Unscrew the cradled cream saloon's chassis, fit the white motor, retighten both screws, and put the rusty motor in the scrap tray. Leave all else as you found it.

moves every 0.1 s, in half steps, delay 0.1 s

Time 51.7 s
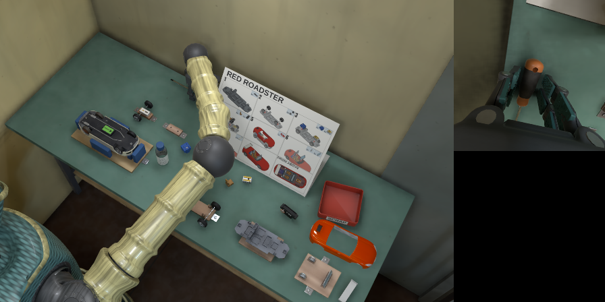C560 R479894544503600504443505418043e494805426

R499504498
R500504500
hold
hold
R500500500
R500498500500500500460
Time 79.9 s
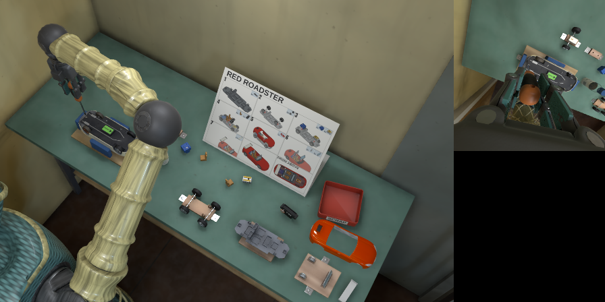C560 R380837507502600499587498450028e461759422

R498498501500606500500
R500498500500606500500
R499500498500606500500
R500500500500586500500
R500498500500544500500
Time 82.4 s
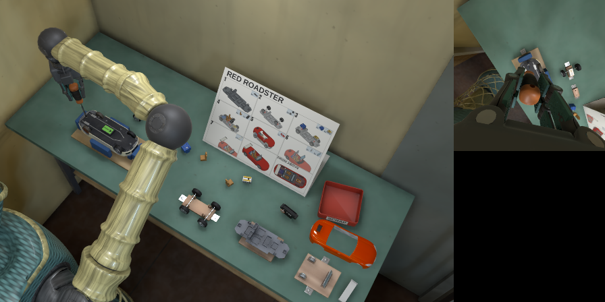C560 R380840507503600500593497536028e467769426

R501504502503398501500
R501502502502398499500
R501502502502400499500
R501502502503398501500
R500502500503398501500
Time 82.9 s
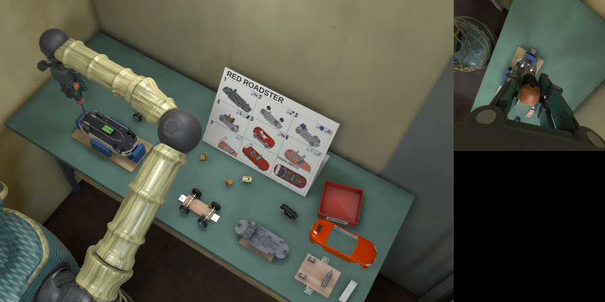C560 R380840507501600502524498597028e473780430

R498502501502398499500
R498502501502398499500
R498502501501398502500
R498504501501404502500
R498504501501440502500
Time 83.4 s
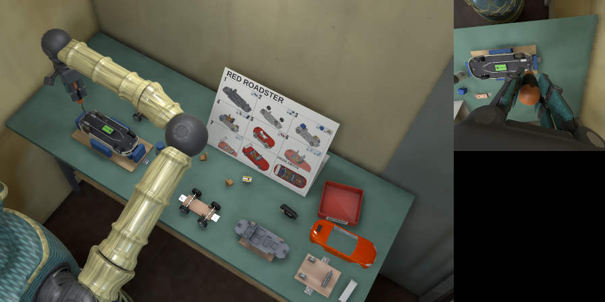C560 R380840507499600502435498576028e476790433

R498502501
hold
hold
R498492501
R498484501501506502500e500498500
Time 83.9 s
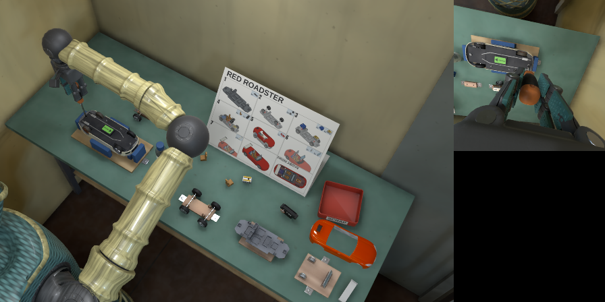C560 R380840507499600502423498563028e477793434

R497486499501544502500e499486494
R501492497500582500500e493470490
R500494500500600500500
R498496501500602500500
R500496500500602500500
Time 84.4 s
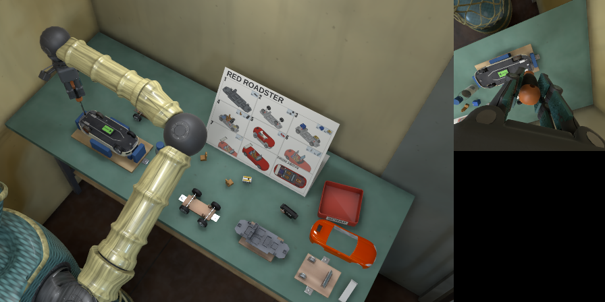C560 R380837507500600503474497596028e476787432

R499496498500602500500
R499496498501606502500
R499498498499606503500
R500498500498608501500
R500500500500608500500
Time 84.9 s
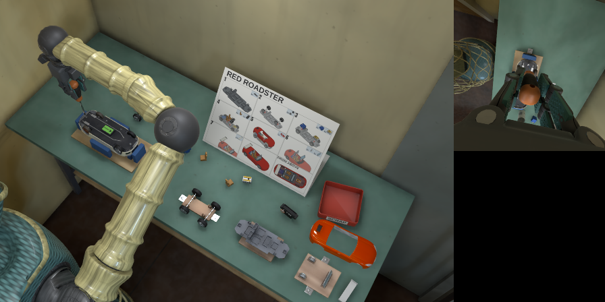C560 R380837507502600502567498574028e471775428

R497498499500608500500
R499498498500608500500
R498498501500608500500
R497500499500608500500e473460483
R499500498498608501500
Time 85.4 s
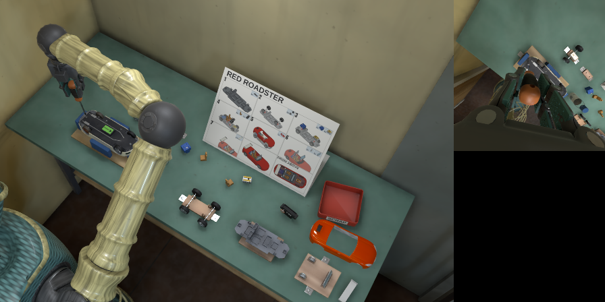C560 R380837507503600499598497481028e463762423

R499500498499606503500
R500498500500576500500
R500498500500532500500
R500500500500506500500
hold
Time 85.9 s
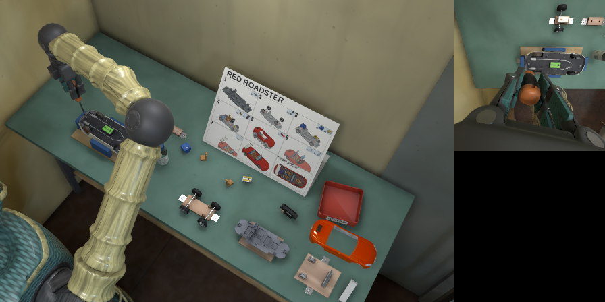C560 R380837507501600498566498425028e457754420

hold
R500502500500502500500
R501510502500506500500
R501516502500506500500
R500516500
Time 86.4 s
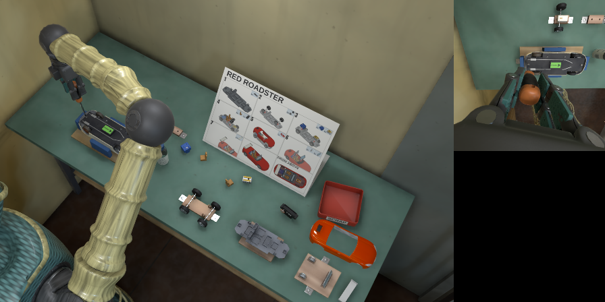C560 R380838507501600498565498424028e457754420

R499510498500482500500
R499504498500456500500
R500504500500432500500
R501504502500412500500
R501504502500400500500
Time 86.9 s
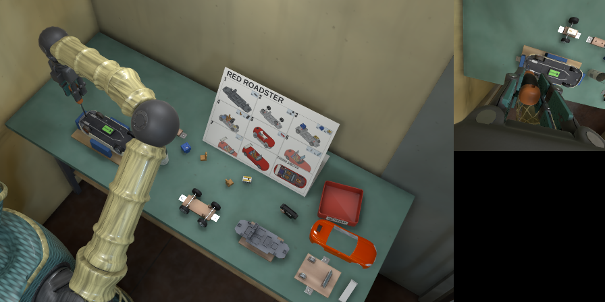C560 R380840507502600499588497453028e460758422

R500504500500398500500
R500502500500398500500
R500502500500396500500
R501504502500398500500
R501504502500400500500
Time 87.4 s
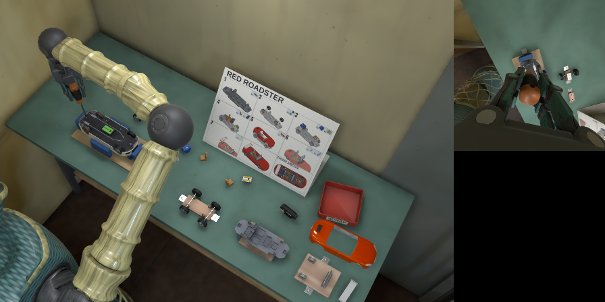C560 R380840507503600501589497545028e468770427

R500504500502398499500
R500502500502398499500
R501502502500398500500
R501502502500398500500
R500502500500400500500
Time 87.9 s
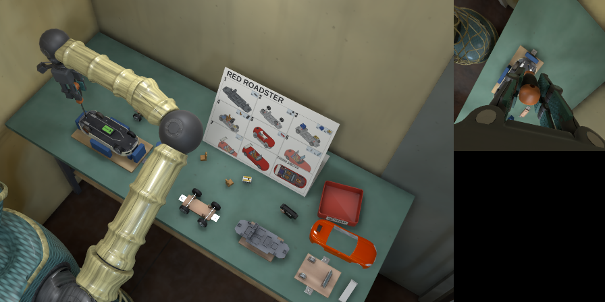C560 R380840507501600502514498599028e473781431

R498502501502398499500
R498504501502398499500
R498502501500400500500
R500502500501398502500
R500502500501398502500
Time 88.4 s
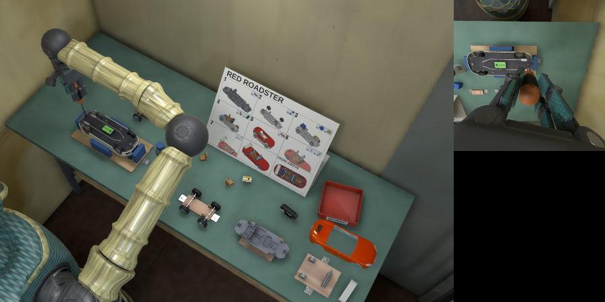C560 R380840507499600502427498568028e476791434

R500502500501430502500
R498504501500472500500
R497502499
hold
R500502500
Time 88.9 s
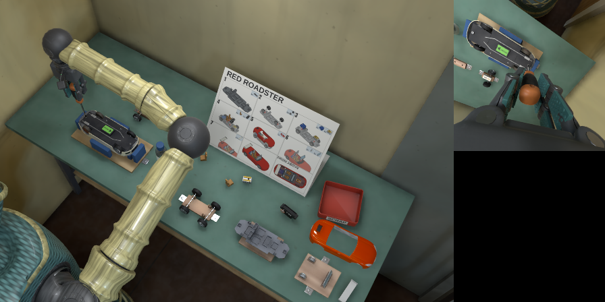C560 R380840507498600502406498533028e477796435

hold
R500496500
R500486500
R497484499500532500500e497488497
R497488499500574500500e495476493
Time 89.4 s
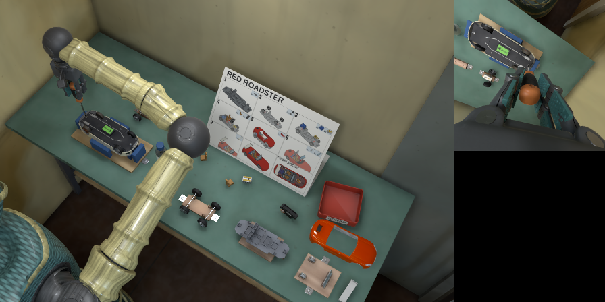C560 R380838507498600501407497536028e477795435

R498494501500596500500
R500496500500602500500
R500496500500602500500
R499496498501602502500
R499496498501602502500
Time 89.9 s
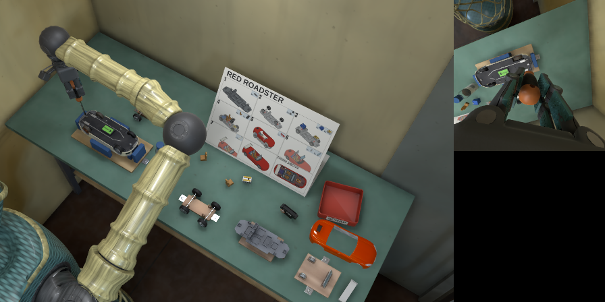C560 R380837507500600503471497596028e475786432

R500498500498604501500
R500500500498604501500
R499500498500606500500
R499498498500608500500e480460485
R500498500500606500500
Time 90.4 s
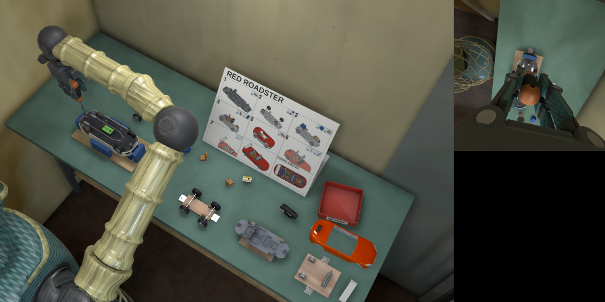C560 R380837507502600502565497576028e471774428

R500500500500608500500
R499498498500608500500
R497498499500608500500
R497498499500608500500
R500500500500590500500
